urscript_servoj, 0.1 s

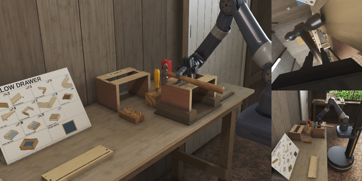R joints 8 49 93 70 93 -51, 457 156 211, -17 97 -17, -2 -18 -98, 27. Torso joints 513. Base. Camera -401 1343 714, 65 -67 -36, -73 -68 -3
servoj([0.1403, 0.8472, 1.6246, 1.2220, 1.6246, -0.8842])
rq_move(193)
set_torso([0.513])
set_base([0.000, 0.000, 0.0000])

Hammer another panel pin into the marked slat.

servoj([0.1381, 0.8567, 1.6272, 1.2284, 1.6291, -0.8894])
rq_move(254)
